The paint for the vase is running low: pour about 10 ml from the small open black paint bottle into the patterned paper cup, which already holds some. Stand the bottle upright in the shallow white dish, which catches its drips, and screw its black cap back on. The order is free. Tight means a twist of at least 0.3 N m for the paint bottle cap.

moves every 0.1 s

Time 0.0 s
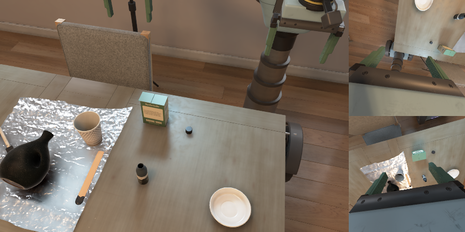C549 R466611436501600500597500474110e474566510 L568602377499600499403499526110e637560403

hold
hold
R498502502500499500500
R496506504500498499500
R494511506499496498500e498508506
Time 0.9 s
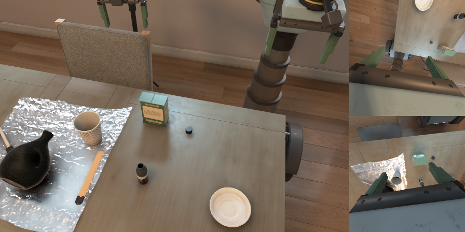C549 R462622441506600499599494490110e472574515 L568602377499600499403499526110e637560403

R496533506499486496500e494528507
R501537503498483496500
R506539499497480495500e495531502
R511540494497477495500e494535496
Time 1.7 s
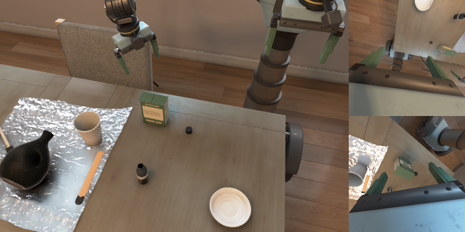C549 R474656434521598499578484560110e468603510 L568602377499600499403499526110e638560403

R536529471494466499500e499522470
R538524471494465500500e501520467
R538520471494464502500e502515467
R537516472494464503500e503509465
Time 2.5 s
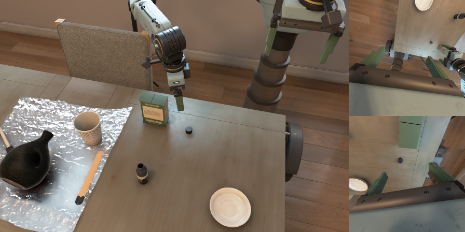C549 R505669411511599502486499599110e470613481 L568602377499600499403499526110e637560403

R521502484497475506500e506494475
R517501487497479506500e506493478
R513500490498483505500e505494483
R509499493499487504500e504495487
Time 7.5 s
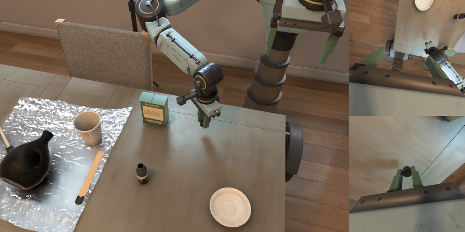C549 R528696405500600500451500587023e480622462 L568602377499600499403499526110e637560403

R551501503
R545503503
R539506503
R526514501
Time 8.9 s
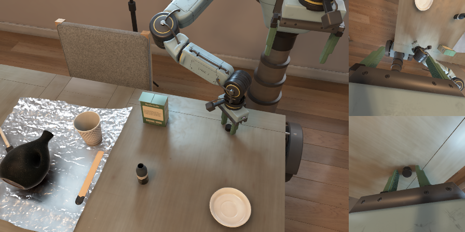C549 R549705407500600500451500587044e492631452 L568602377499600499403499526110e637560403

R497483498499500502525
R492467495497500504500
R482462488494499508500e492476496
R472464482491498513500
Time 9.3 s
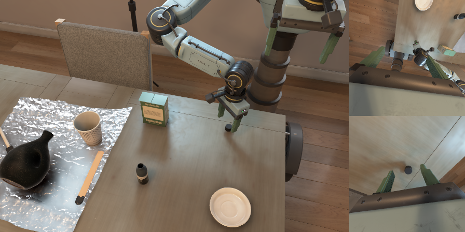C549 R544694404493600495450501587069e489625451 L568602377499600499403499526110e637560403

R465469476489497518500
R460476474487497520500
R457482472486497521500
R456487471486497522500
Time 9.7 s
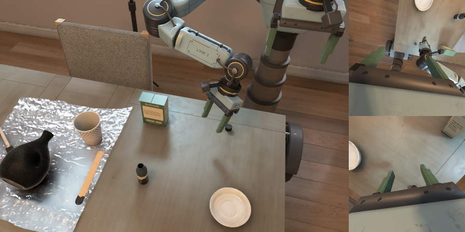C549 R527683392467591475446503584069e487617450 L568602377499600499403499526110e638560403

R456493470486498522500
R456498470486497522500
R455499470486497522500
R456500470485497521500
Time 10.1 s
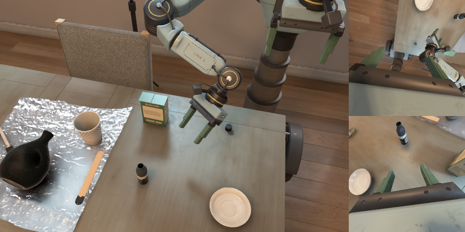C549 R505681377439564454441502581069e488618449 L568602377499600499403499526110e638560403

R457502471486497520500
R459504472487497519500e506508496
R463509476490498515500e508508494
R470514480494498510500
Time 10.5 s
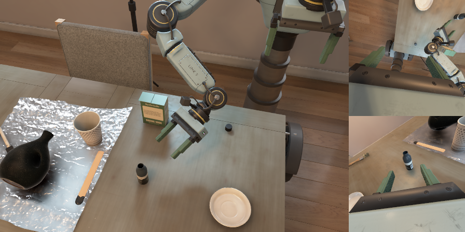C549 R490683367428540443438501578069e490620448 L568602377499600499403499526110e637560403

R478515486497499506500
R486513491498499502500
R493509495
R497505498500500500500
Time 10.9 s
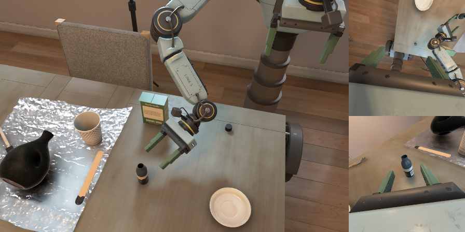C549 R483688362427534441437500577069e492624447 L568602377499600499403499526110e637560403

hold
hold
hold
R493510494500500500493
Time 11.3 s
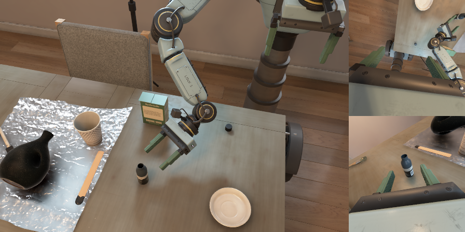C549 R482689361427534441437500577069e493624446 L568602377499600499403499526110e637560403

R486519488
R484522487
R485519487
R487515489
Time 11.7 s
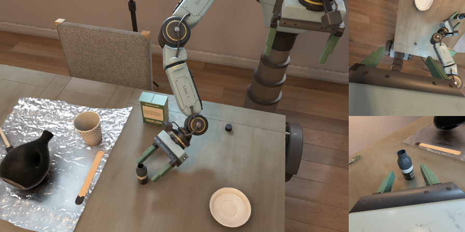C549 R476697355427534441437500578067e499630444 L568602377499600499403499526110e637560403

R488510490
R490506492500500500494
R493503494
R496502498500500500493
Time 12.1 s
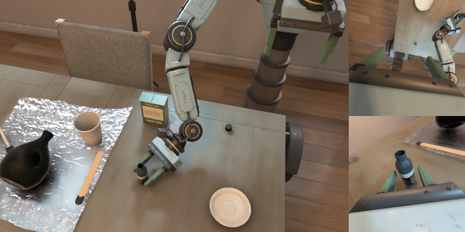C549 R472700352427534441437500578050e503633442 L568602377499600499403499526110e637560403

hold
R500500500500500500493
hold
R500500500500500500493
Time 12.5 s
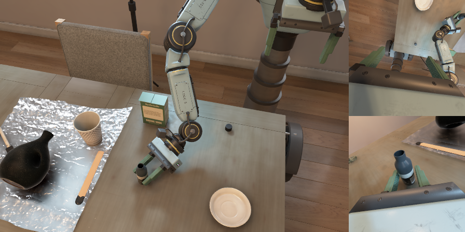C549 R472700352427534441437500578036e503633442 L568602377499600499403499526110e637560403

hold
R500500500500500500493
hold
R500500500500500500493
hold
R500500500500500500493
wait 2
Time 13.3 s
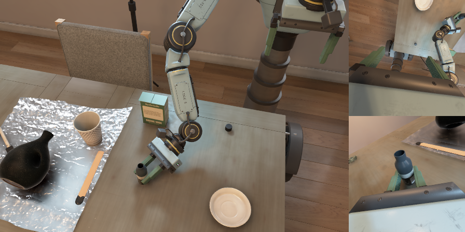C549 R472700352427534441437500578032e503633442 L568602377499600499403499526110e637560403

R497482502 L496518505500488500460
R493464505 L493536511500476499460
R486455510e466466515 L491546514500470499460
R482455514e467466519 L490548515500467500460
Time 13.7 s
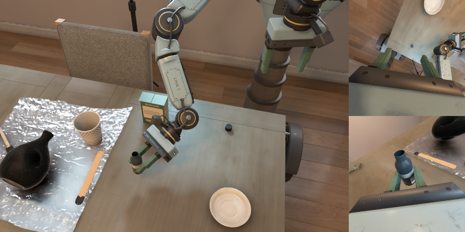C549 R468685355427534441437500578032e493624446 L565618382500600500401500490071e637563401

R479454515e469468523 L490550516500466500467
R477456517500499500500e471471525 L490550516500466500500
R472464521501497501500 L490550515500465500500
R467473525502495503500 L490550515500465500500
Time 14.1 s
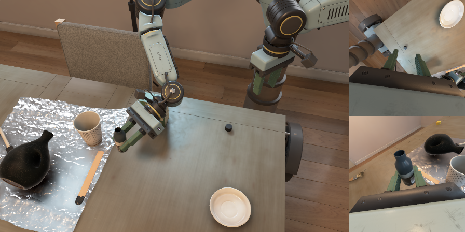C549 R456668364428534439435498576032e480611457 L560640389500600500419501441046e633569400

R462483527503493505500 L490550516500466500500e484513502
R460492529504492506500 L490550516499466500500
R460497530504491506500 L490550515499466500500
R460498531504490506500 L490550515499466501500
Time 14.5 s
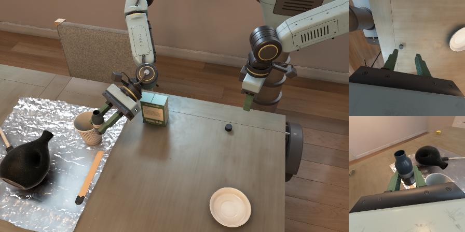C549 R439665377434532432426488566032e471606475 L556663396501600500459500409046e625577401

R460496530504490506500 L490549514499466501500e485531501
R460496530505491505500 L490549515500466500500e487543499
R461497530505491505500 L489545516500468500500e488544501
R460497530504491506500 L489540516499471500500e491542502
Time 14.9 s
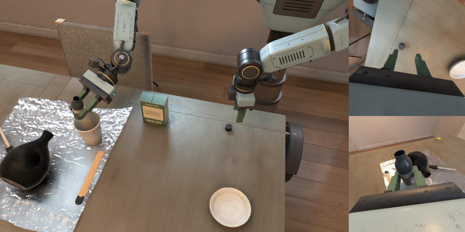C549 R421663390442532425419477554032e468605491 L551683403500600500507500400046e619593402

R461497530505491507500 L492530514499477500500e495536504
R464499528506492509500 L494521510500484500500e496526504
R476502519507495512500 L496511505500491501500e499513502
R490508509508497514500 L498506503500496500500
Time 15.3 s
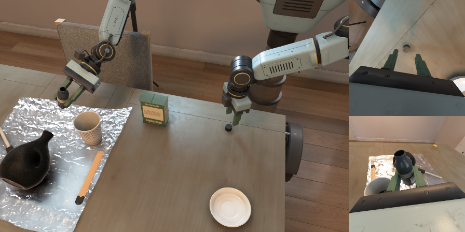C549 R408664400445531423418460542032e467605498 L549691407500600500528500404046e617605403

R498509501509499516500
R502509499509500516500
R503509498508501515500 L501500500
R502508499507501513500
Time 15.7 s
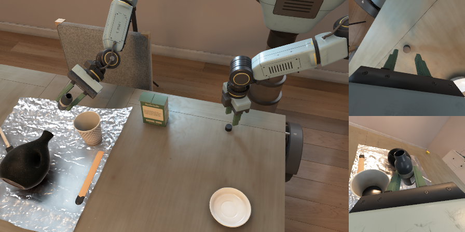C549 R409668400438527426431437535032e467607495 L549692407500600500528500404046e616605404

R502506499505500510500
R502505500503500507500
R501503500502500504500 L500500500
hold
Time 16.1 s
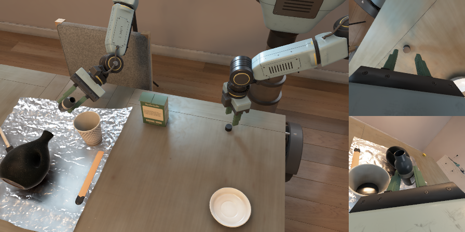C549 R409669400436524427437430532032e468608493 L549692407500600500528500404046e617605404

R500500499
hold
hold
hold
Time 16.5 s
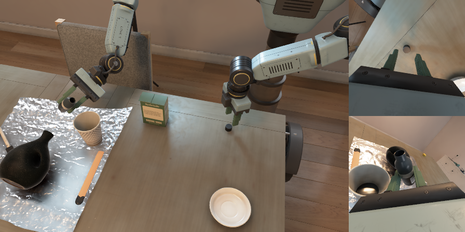C549 R409669399436524427437430532032e468608492 L549692407500600500528500404046e617605404

hold
hold
hold
hold
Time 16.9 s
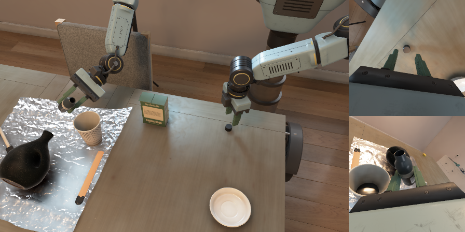C549 R409669399436524427437430532032e468608492 L549692407500600500528500404046e617605404

hold
R502502499503500505500
R503504498505500510500
R503504498507500513500
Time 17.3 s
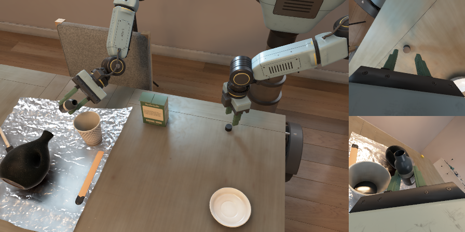C549 R410670399434521428444422528032e468609491 L549692407500600500528500404046e616605404

R501503500508500515500
R499503501508501516500
R498504501508501516500
R498504501508500516500
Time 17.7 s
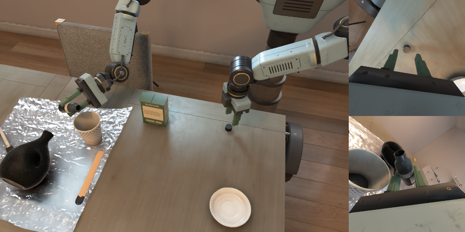C549 R410672399429513430465408518032e469611487 L549692407500600500528500404046e616605404

R498503502509500516500
R499502501509500516500
R500501500508501515500e503510495
R500501500507501515500
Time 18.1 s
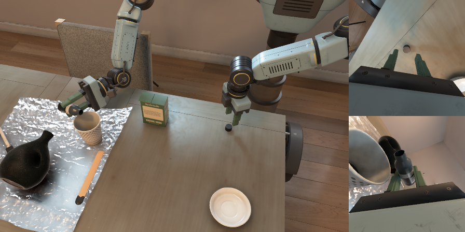C549 R409673399427505432488401506032e470615484 L549692407500600500528500404046e616605404

R500501500507500514500
R501498499507500513500
R501495500506500511500
R501494500505500509500 L500500500
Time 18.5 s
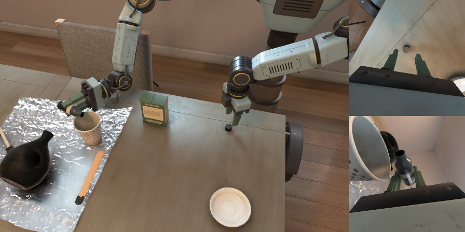C549 R410672399427497431507400496032e471617482 L549692407500600500528500404046e616605404

R501495500504500507500
R501498499502500504500
hold
R500500500
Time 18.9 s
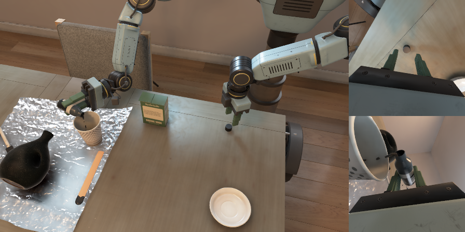C549 R410671399427495431513401494032e471617481 L549692407500600500528500404046e616605404

hold
hold
hold
hold
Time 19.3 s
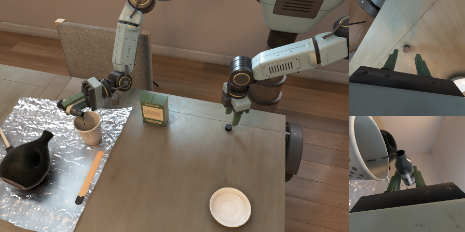C549 R410671399427495431512401494032e471617481 L549692407500600500528500404046e616605404

hold
hold
hold
hold
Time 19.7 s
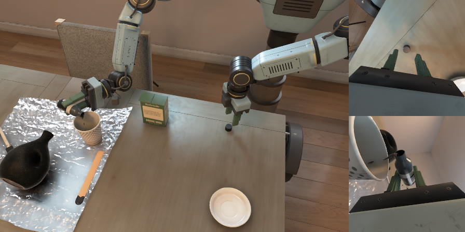C549 R410671399427495431512401494032e471617481 L549692407500600500528500404046e616605404

hold
hold
hold
hold
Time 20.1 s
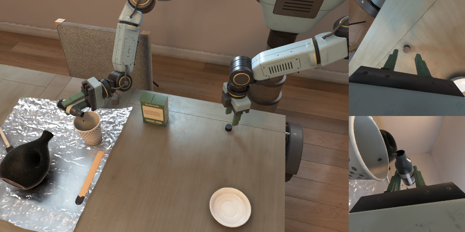C549 R410671399427495431512401494032e471617481 L549692407500600500528500404046e616605404

hold
hold
hold
hold
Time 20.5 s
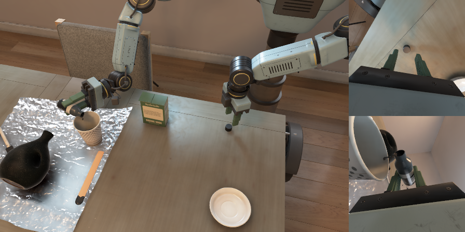C549 R410671399427495431512401494032e471617481 L549692407500600500528500404046e616605404

hold
hold
R500500500499500499500
R499504500497500493500
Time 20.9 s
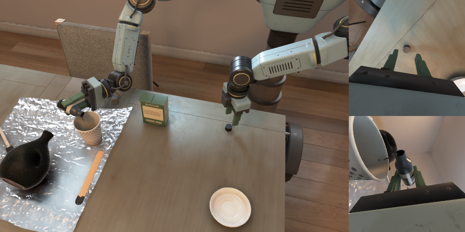C549 R410671399427496431510401495032e471617481 L549692407500600500528500404046e616605404

R499507501494500487500
R499505501492500484500
R499502501491500484500
R499499500491500484500
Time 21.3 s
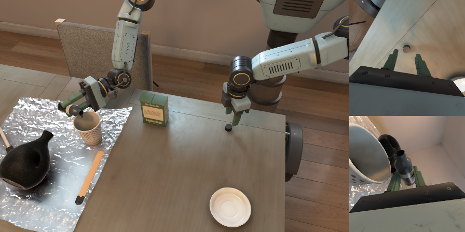C549 R409673399427505432487401507032e470616484 L549692407500600500528500404046e616605404

R500499499491499483500
R501498499491499483500
R502496499491500484500
R502495499491500484500
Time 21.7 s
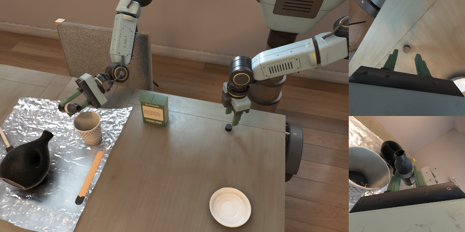C549 R410672399430514430462410520032e469613488 L549692407500600500528500404046e616605404

R502495499492499484500
R500495500492499484500
R498495501492500485500
R498496501493500488500
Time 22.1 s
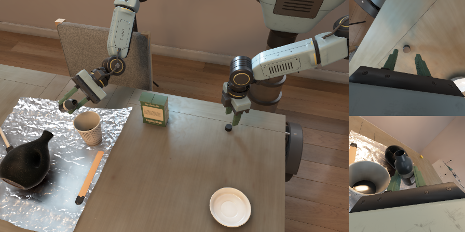C549 R410670399434522428442424530032e468611492 L549692407500600500528500404046e616605404

R498498502495500491500
R498499501497500495500
R499500500499500498500
hold
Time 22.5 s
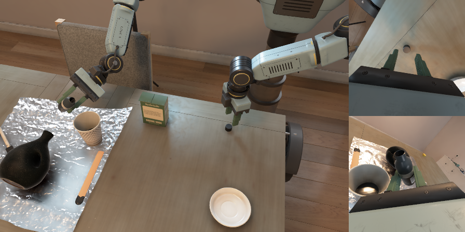C549 R409669399436524427437430532032e468610494 L549692407500600500528500404046e616605404

hold
hold
hold
hold
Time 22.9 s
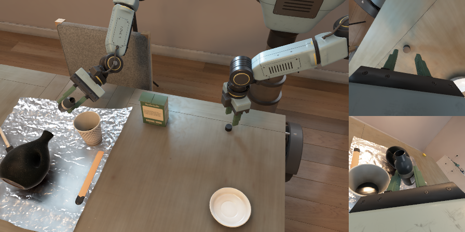C549 R409670399436524427437429532032e468610494 L549692407500600500528500404046e616605404

hold
hold
hold
hold
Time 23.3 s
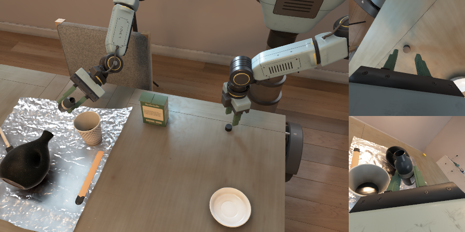C549 R409669399436524427437429532032e468610494 L549692407500600500528500404046e616605404

R502502499503500505500
R504504498506500510500
R503504498507500514500
R501504499508500516500e502503490
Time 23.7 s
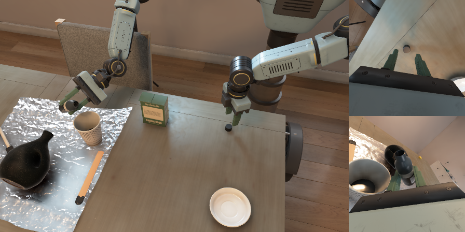C549 R410671399433519429450417526032e468611492 L549692407500600500528500404046e616605404

R499505501509500516500e502502489
R498504501509501516500
R498503501508501517500
R498503501508500517500
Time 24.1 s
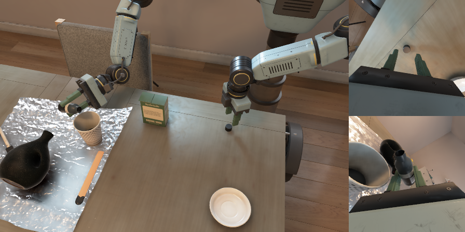C549 R409672399429510431473405514032e469613487 L549692407500600500528500404046e616605404

R499502501509500516500
R500501501509501516500
R501500500508500516500
R501499500508500515500
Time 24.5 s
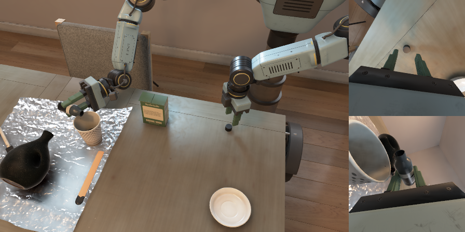C549 R409673399427500431500400500032e471617483 L549692407500600500528500404046e616605404

R501496500507501513500
R501494499506501512500
R501494499505500510500
R501496500504500508500
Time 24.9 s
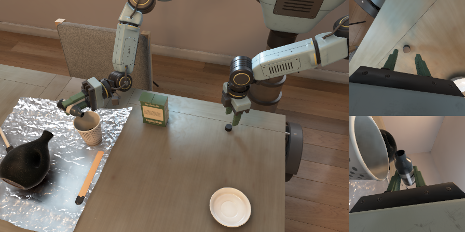C549 R410670399427494432514401493032e471617482 L549692407500600500528500404046e616605404

R501497500502500504500
hold
R500499500500500500500
hold
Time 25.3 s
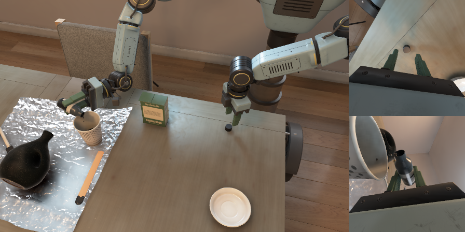C549 R410670399427493431517402492032e471617482 L549692407500600500528500404046e616605404

R500500500
hold
hold
hold
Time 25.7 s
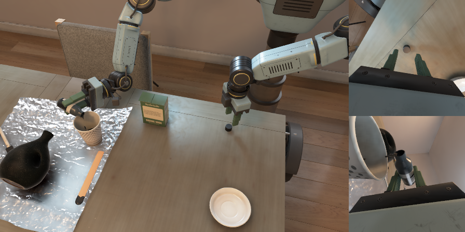C549 R410670399427493431517402492032e471617482 L549692407500600500528500404046e616605404

hold
hold
hold
hold
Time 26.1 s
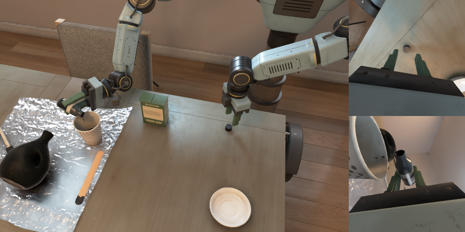C549 R410670399427493431517402492032e471617481 L549692407500600500528500404046e616605404

R499504500497500494500
R498507501494500488500
R498507501492500485500
R498505501491499484500
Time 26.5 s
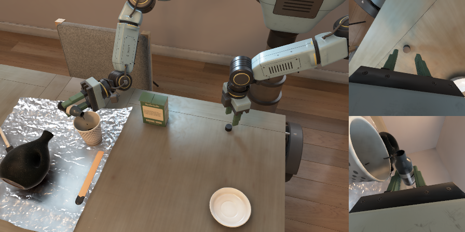C549 R409673399427500432498400501032e471617482 L549692407500600500528500404046e616605404

R499502501491499484500
R500500500492500484500
R500498499492500484500e497491507
R501498499492499484500
